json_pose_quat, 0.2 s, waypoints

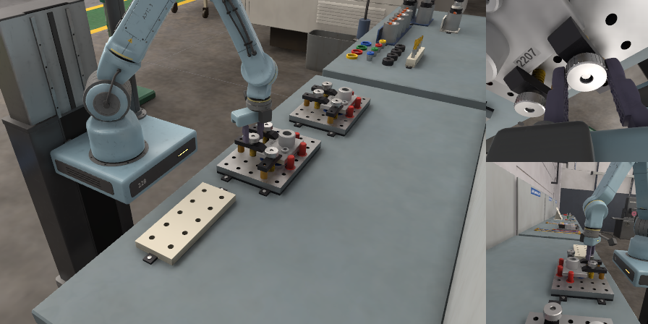R 399 214 88, 1 0 -100, -48 -88 0, 35. Base. Camera 871 -672 667, -42 72 -56, 86 51 0
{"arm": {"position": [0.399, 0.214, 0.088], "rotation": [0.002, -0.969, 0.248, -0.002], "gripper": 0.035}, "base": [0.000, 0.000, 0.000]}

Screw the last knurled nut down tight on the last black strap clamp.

{"arm": {"position": [0.405, 0.201, 0.086], "rotation": [0.002, -0.760, 0.650, 0.001], "gripper": 0.000}, "base": [0.000, -0.001, 0.000]}
